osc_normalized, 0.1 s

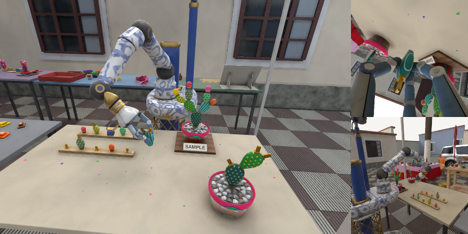R 563 14 146, 4 72 -70, -100 3 -3, 10, tips 0 -25 146, 5 5 144, -6 4 145. Base. Camera 1150 179 506, -91 -9 -41, -11 99 2

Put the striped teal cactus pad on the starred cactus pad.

[0.070, 0.129, 0.048, 0.052, -0.003, -0.016, 0.83, 0.000, 0.000, 0.000, 0.000, 0.000, 0.000, 0.000, 0.000, 0.000, 0.000, 0.000, 0.000]
